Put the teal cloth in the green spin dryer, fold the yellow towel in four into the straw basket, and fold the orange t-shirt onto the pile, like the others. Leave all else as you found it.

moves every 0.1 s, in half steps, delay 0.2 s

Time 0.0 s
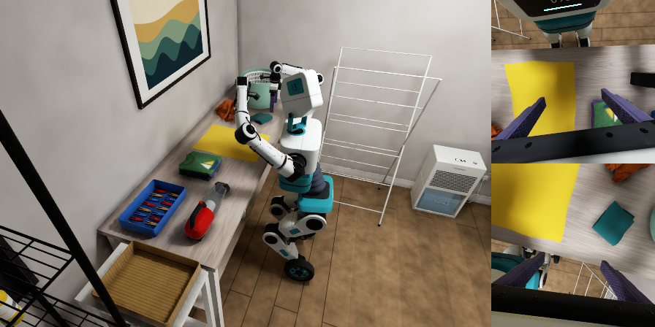C539 R543730686500600500522500597128e610691704 L493721606500600500477500403128e498687539

hold
R498502504500502500500
R495506510500504500500e504496496
R490516521500508500500e507492492
R486522535500514500500e504498496
R481530549500520500500e496508506
R476536558500522500500
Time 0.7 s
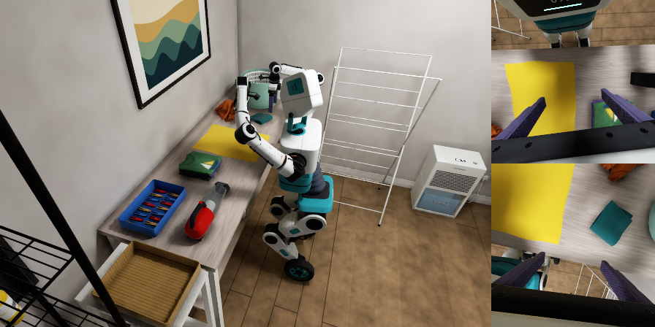C539 R541733690500600500529500596128e610690703 L493721606500600500477500403128e498687539

R473540564502524500500
R471542566502526500500
R471542564500526500500
R471542564500526502500
R473542564502526502500
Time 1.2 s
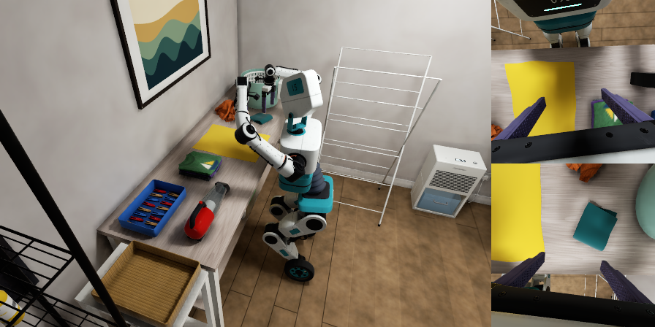C539 R534744707501600499550500587128e606694707 L493721606500600500477500403128e498687539

R473542564502526500500
R474546558502522500500
R478554551502516500500
R483554539502512502500
R488550527
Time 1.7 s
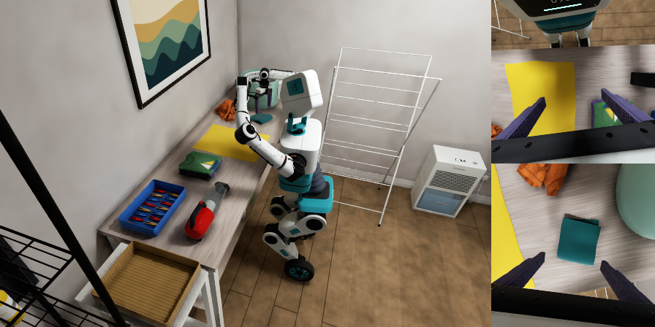C539 R527757724501600499567500574128e600698711 L493721606500600500477500403128e498687539

R493540518502502500500
R495528510
R498514504
hold
R500500500
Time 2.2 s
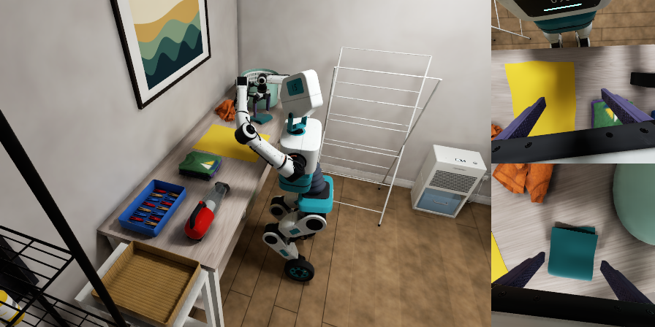C539 R525766728500600500569500572128e598701714 L493721606500600500477500403128e498687539

hold
hold
R498506500
R498518500
R498528500e500506504
R498532498e500508504
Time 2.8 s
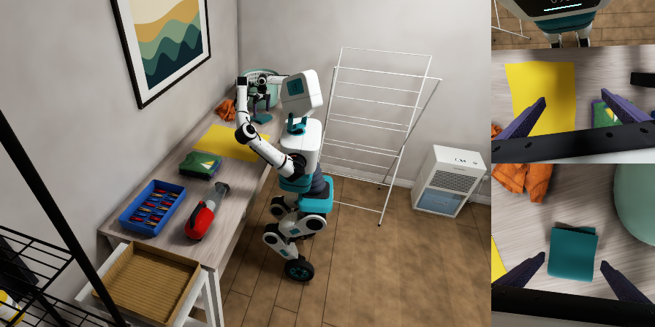C539 R525769728500600500569499572128e598702714 L493721606500600500477500403128e498687539

R498532498e500510504
R498530498e498512506
R498520498e502508504
Re502500500
hold
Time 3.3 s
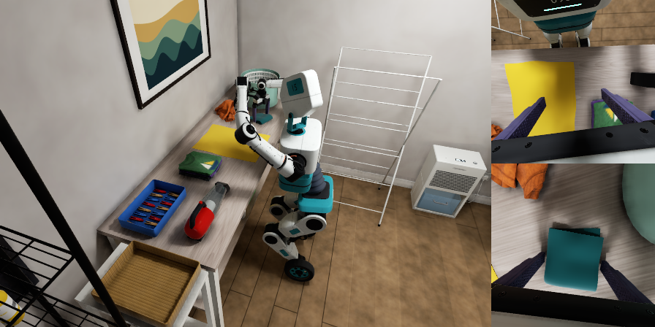C539 R524776728500600500569499572128e598704715 L493721606500600500477500403128e498687539

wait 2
R500502502
R500504502
R500506500
R502508500
R500508500
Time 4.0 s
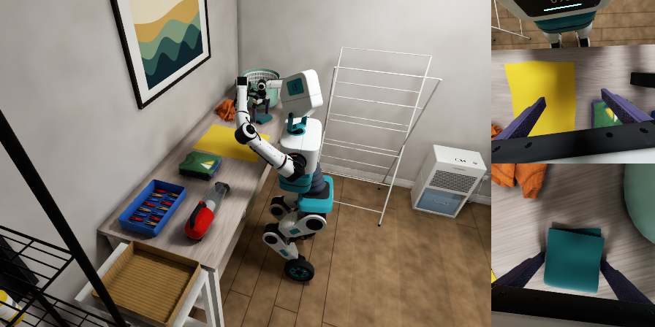C539 R524776728500600500569500572128e598704715 L493721606500600500477500403128e498687539

R500508500
R500508500
R500510500
R500500500
hold
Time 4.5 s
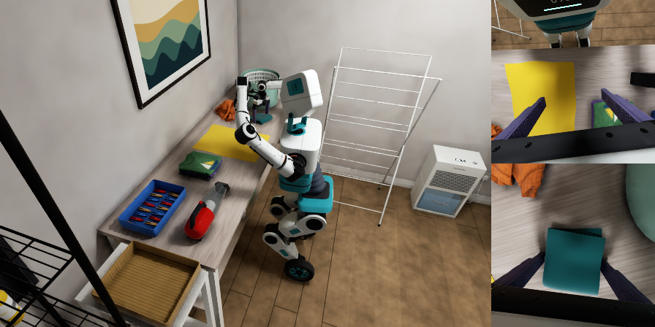C539 R524778728500600500569500572128e598705715 L493721606500600500477500403128e498687539

hold
hold
hold
hold
R500500500500500500484
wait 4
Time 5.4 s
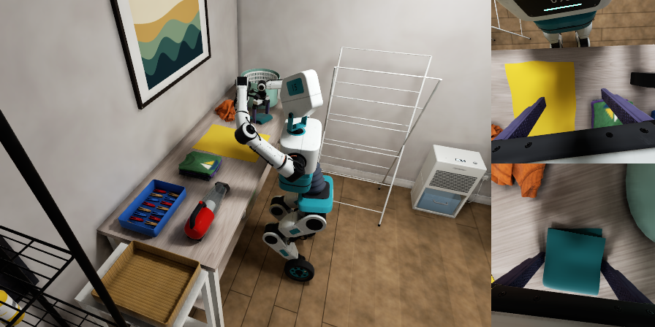C539 R524778728500600500569500572128e598705715 L493721606500600500477500403128e498687539

hold
R500502500500500500490
R500502500500500500490
R500504500500500500492
hold
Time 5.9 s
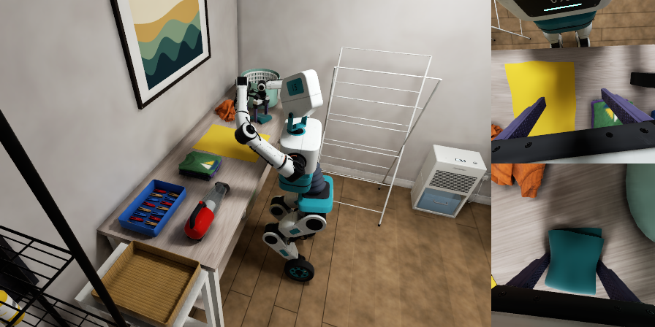C539 R524778728500600500569500572102e598705715 L493721606500600500477500403128e498687539

hold
hold
R502504502500500500490
R502504502500500500490
R500504500500500500495
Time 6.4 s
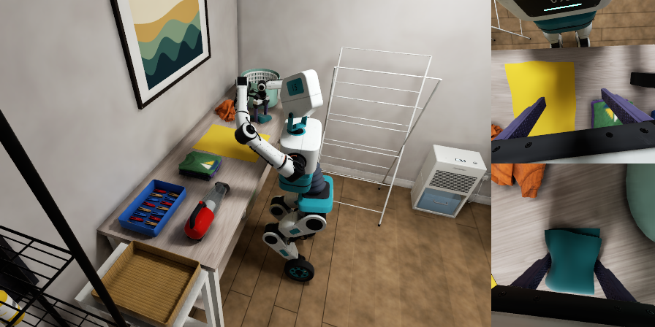C539 R524778728500600500569500572084e598705715 L493721606500600500477500403128e498687539

hold
hold
hold
hold
hold
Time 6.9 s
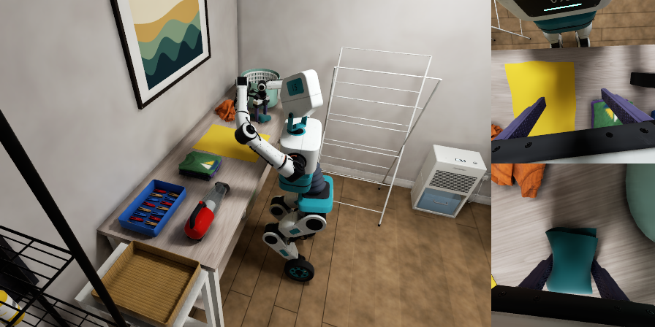C539 R524778728500600500569500572079e598705715 L493721606500600500477500403128e498687539

R500502500500500500490
R500504500500500500490
R500502502500500500494
hold
hold
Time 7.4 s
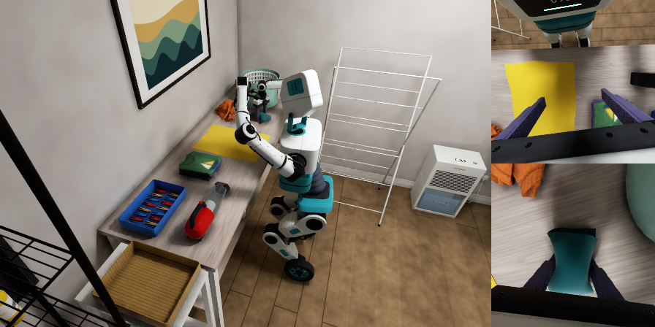C539 R524778728500600500569500572063e598705715 L493721606500600500477500403128e498687539

hold
R500504500500500500490
R500504500500500500490
R500502500500500500493
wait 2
R500504500500500500504
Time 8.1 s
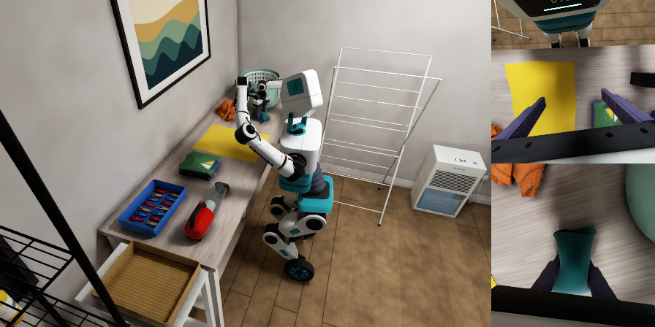C539 R525778728500600500569500572053e598705715 L493721606500600500477500403128e498687539

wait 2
R500504500500500500490
R500504500500500500490
R500504500500500500490
hold
R500504500500500500492
hold
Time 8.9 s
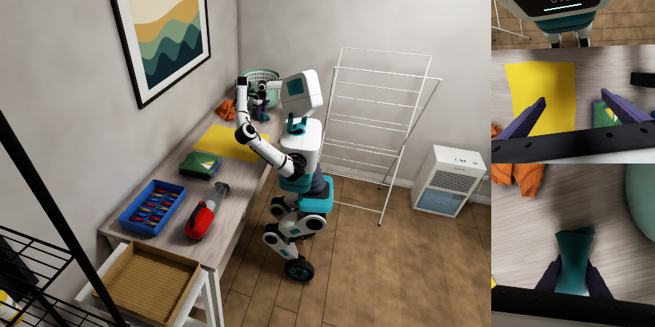C539 R525778728500600500569500572038e599705715 L493721606500600500477500403128e498687539

hold
hold
hold
R498502502500500500490
R498502502500500500490
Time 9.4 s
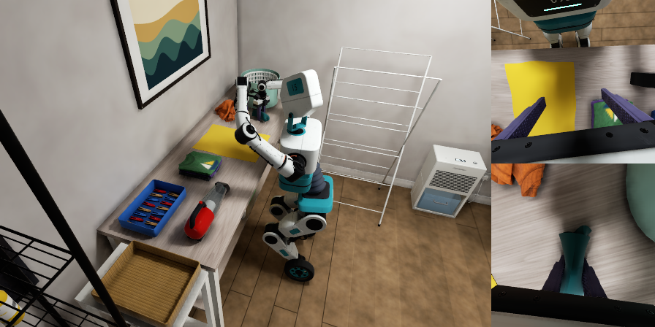C539 R525778728500600500569500572032e599705715 L493721606500600500477500403128e498687539

R500504500500500500490
R500504500
hold
R500504500500500500490
R500504500500500500490
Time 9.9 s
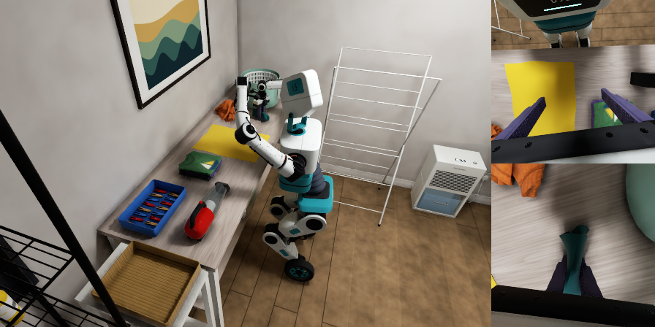C539 R524778728500600500570500572022e598705716 L493721606500600500477500403128e498687539

R500504500500500500490
R500504500500500500490
R500504500500500500490
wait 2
R500502500
R500496500e498492500 L500492500e500492500
R500482500e498478500 L500478500e500478500
R500466500e498466500 L500464500e500464500
R500452500e500458500 L500454500e502456502
R500446500e500454498 L500448500e504454504
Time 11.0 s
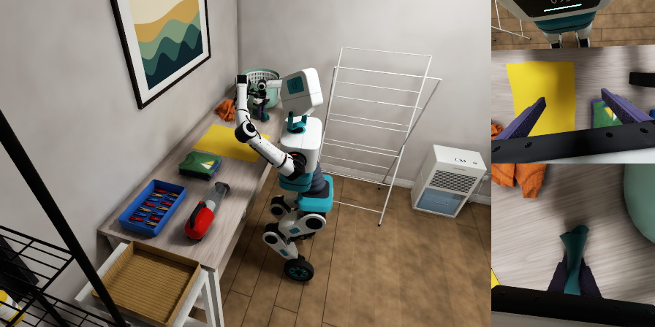C539 R525772728500600500570500572021e599701715 L493715606500600500477500403128e498683539

R500452500e498456500 L500454500e502458502
R500458500e498460500 L500460500e500460500
R500462500e498460500 L500462500e500460500
R500460500e498460500 L500460500e500460500
R500460500e498460502 L500460500e500460500
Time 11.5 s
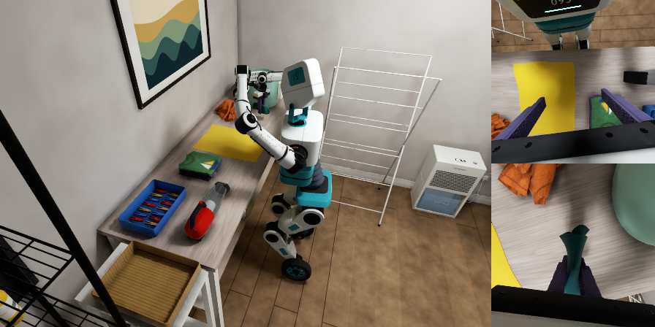C539 R524761728500600500570500572021e599689715 L493703606500600500477500403128e498671540

R500460500e498460500 L500460500e500460500
R500464500e500462500 L500464500e498462500
R500464500e500462502 L500464500e498462500
R500462500e500460502 L500462500e498460500
R500468500e498462502 L500468500e496462496
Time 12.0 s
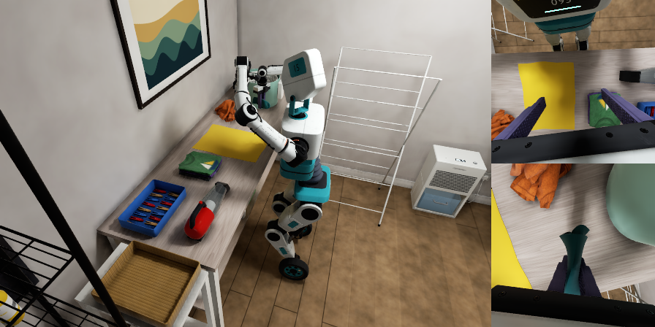C539 R524750728500600500570500572021e599679715 L493693606500600500477500403128e498660540

R500480500e498472502 L500480500e496474496
hold
hold
hold
hold
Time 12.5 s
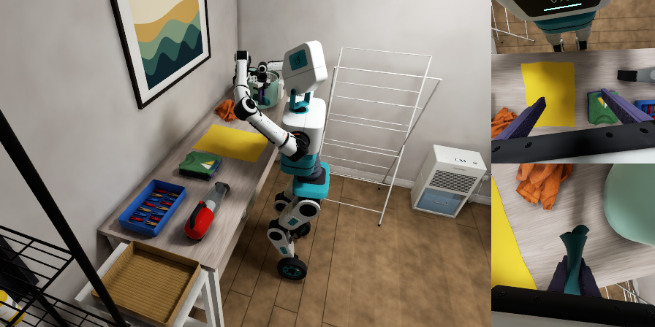C539 R524746728500600500570500572021e598673716 L493688606500600500477500403128e498655539

hold
R500492504
R500482506504502502500
R499468510506504504500
R499456514508506507500 L500500500
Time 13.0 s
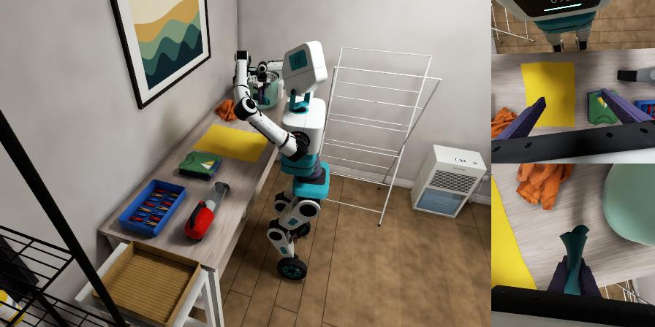C539 R524744729499600501570500571021e599672715 L493688606500600500477500403128e498655539

R499442520511510509500
R498430526515512511500
R498420530515512513500
R498416532515514513500
R497422538515516513500
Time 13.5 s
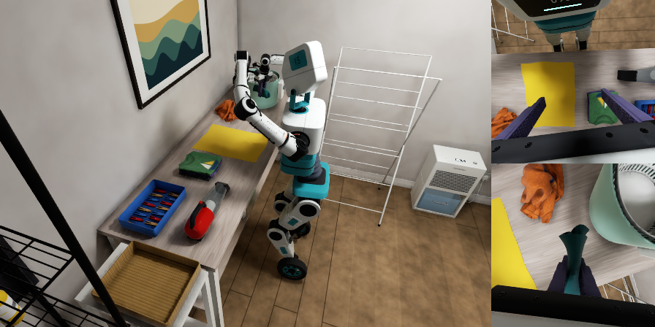C539 R524727734490599513576499565021e604667711 L493688606500600500477500403128e498655539

R497432546515514511500
R500446556513514509500e501478486
R501460566511514509500
R501474576510514507500
R500486584510514505500
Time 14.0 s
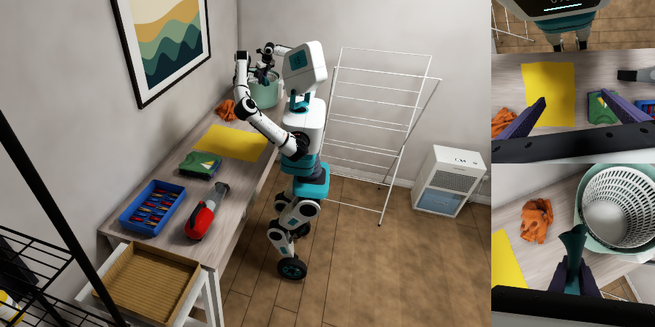C539 R524710748483595526583500556021e605662708 L493688606500600500477500403128e498655539

R502492590510514505500
R504494592508514505500
R503494594508514505500
R504494592510514505500
R504494588510514505500
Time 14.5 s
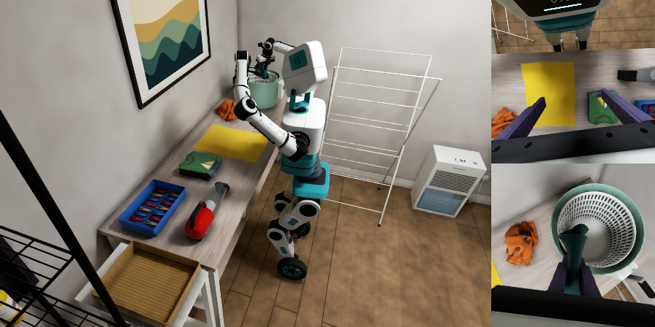C539 R525708775483592535589499545021e598663711 L493688606500600500477500403128e498655539

R502496582508514505500
R501496568506512502500
R500496554506510502500
R499496536
R500498522504504502500
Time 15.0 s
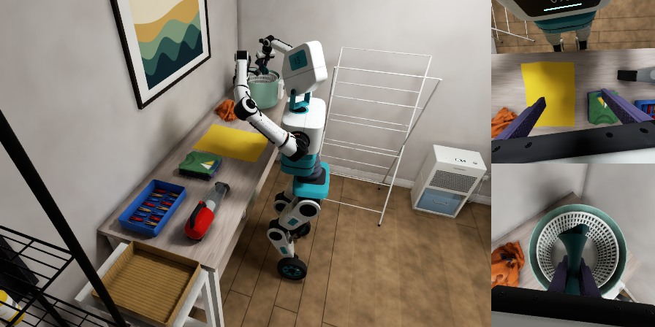C539 R525707792484590541593499538021e587665713 L493688606500600500477500403128e498655539

R501498512
hold
R500500500500504500500
hold
hold
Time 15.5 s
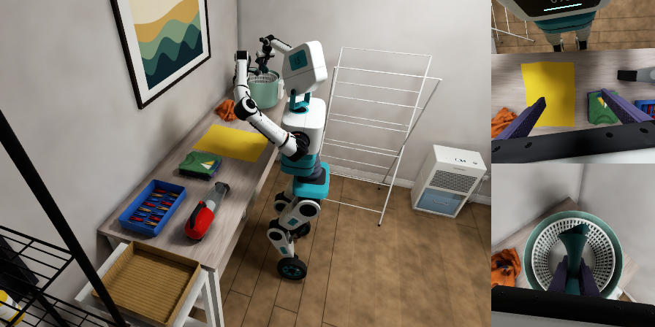C539 R526706796484589542593500536021e585665713 L493688606500600500477500403128e498655539

R500504502
R498512506
R497522510498502502500
R497532514496502502500
R497542518496504500500
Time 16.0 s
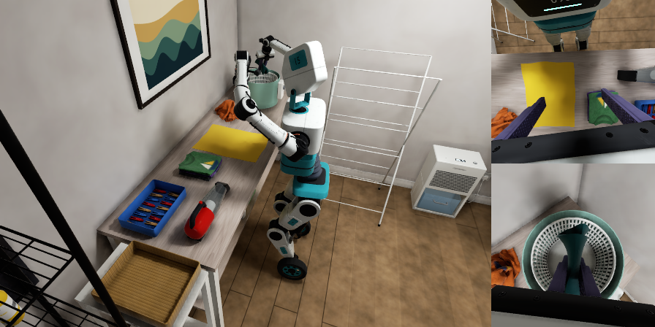C539 R525709797484589542593500536021e584666714 L493688606500600500477500403128e498655539

R495548520
R492552522498502500500
R494554522496502500500
R497554520
R495554518498502502500
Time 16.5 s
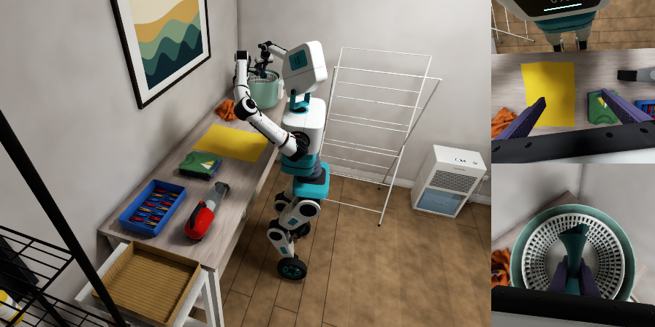C539 R524724802485591538594500535021e578672716 L493688606500600500477500403128e498655539

R497554518
R497556516
R497556516500502500500
R497554514
R497546512
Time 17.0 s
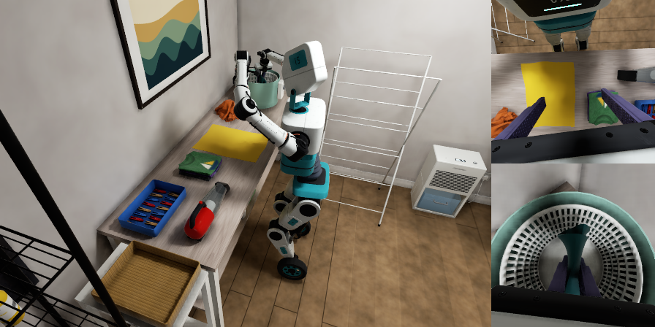C539 R523738806485591538594501535021e575679718 L493688606500600500477500403128e498655539

R497536510
R500526506
R500516504
hold
hold
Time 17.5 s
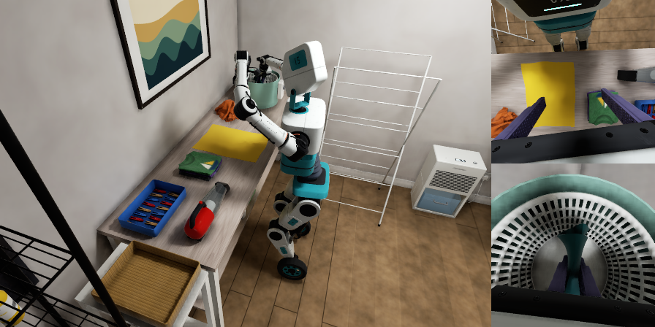C539 R522747808485591538594500535021e573684719 L493688606500600500477500403128e498655539

R500500500
hold
R500500500500500500537
hold
hold
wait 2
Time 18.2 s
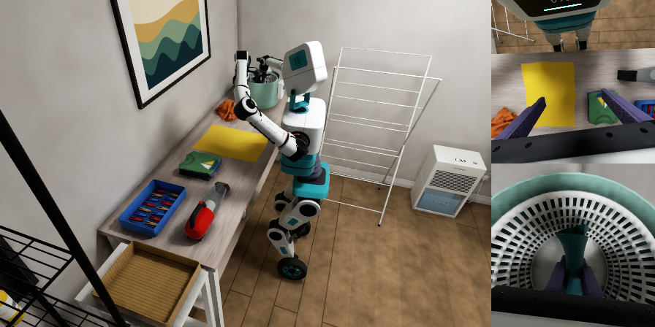C539 R522747809485591538593500536050e573684719 L493688606500600500477500403128e498655539

hold
hold
hold
R500500500500500500538
hold
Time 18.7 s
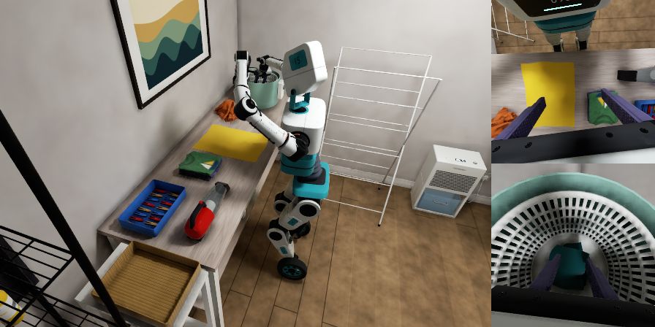C539 R522747809485591538594501535058e573684719 L493688606500600500477500403128e498655539

hold
hold
hold
hold
hold
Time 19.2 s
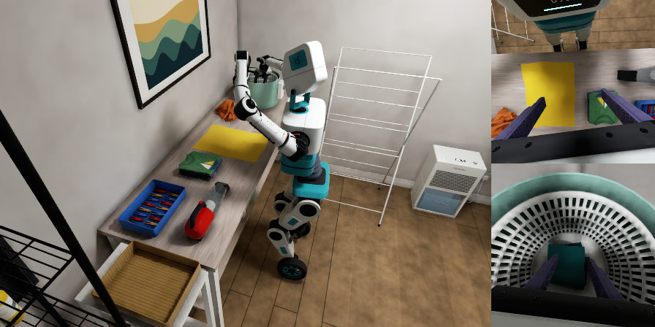C539 R522747809485591538594501535096e573684719 L493688606500600500477500403128e498655539

hold
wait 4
R500490496500500500503
R503476488500500500493e512476497
R508454478e526464494
R510434471500500500483e539462493
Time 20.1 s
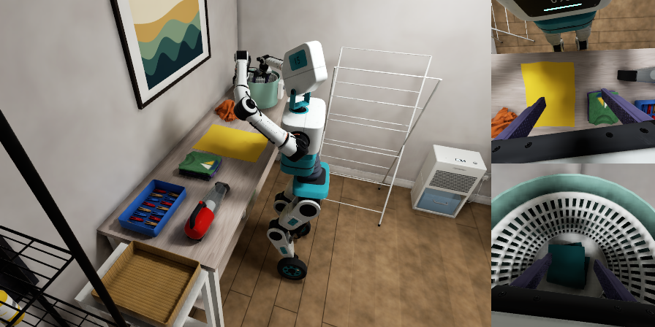C539 R523743807485591538594500535099e574682719 L493688606500600500477500403128e498655539

R510422465
R511418461500498498492
R509418459498496498500
R507418456496494498490
R503420452496488498500
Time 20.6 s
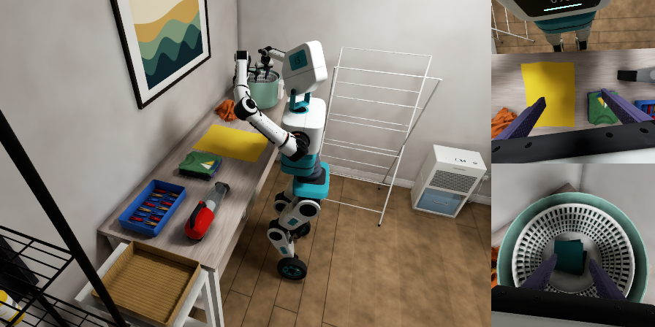C539 R525724798485591538593500537074e584671716 L493688606500600500477500403128e498655539

R500428448496484496494
R496446440494480496500
R489468429494476496497
R484488419494472496500e535490490
R480502410494470496500e537496493
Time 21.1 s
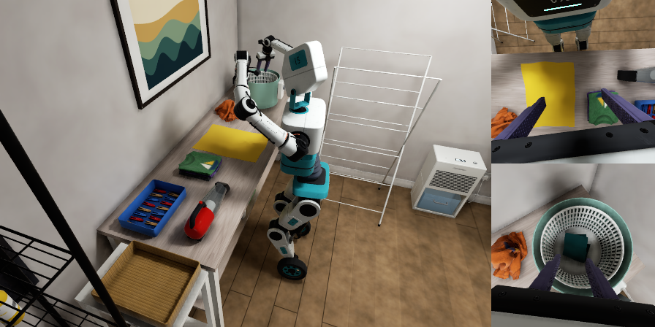C539 R524707780481593531584499554055e591665713 L493688606500600500477500403128e498655539

R478508408494470496500e534502496
R478510408494470496495e526504498
R478510408494468496500
R478510406494468496497
R476508406494468498500
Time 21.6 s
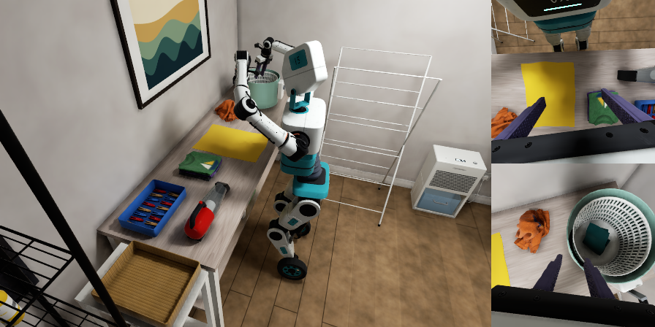C539 R519709758478595523568498574050e599665711 L493688606500600500477500403128e498655539

R478508406494468496500
R482508413494470496500
R483506423494474498497
R486504443496480498500
R493504463496488498500
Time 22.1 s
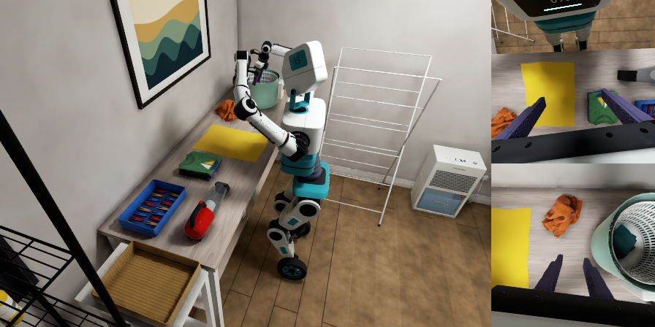C539 R513711732476596512543499590044e601665711 L493688606500600500477500403128e498655539

R495502484
R498502496498498500500
R500500500
hold
R500500498
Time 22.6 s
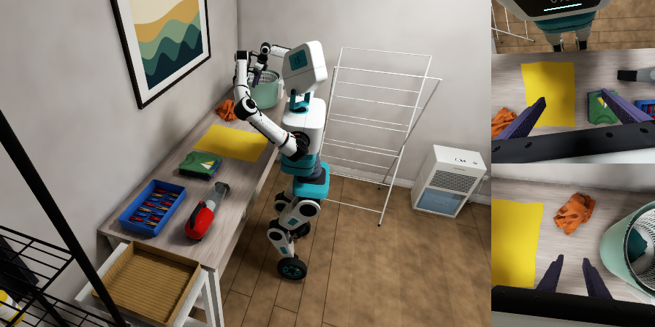C539 R512711729477597510539500592044e600665711 L493688606500600500477500403128e498655539

R495508484500496500500
R488514465500490500500
R482522447500484500500e496496498
R478526434500478502500e494496500
R477528428500478502500
R477528430498478500500
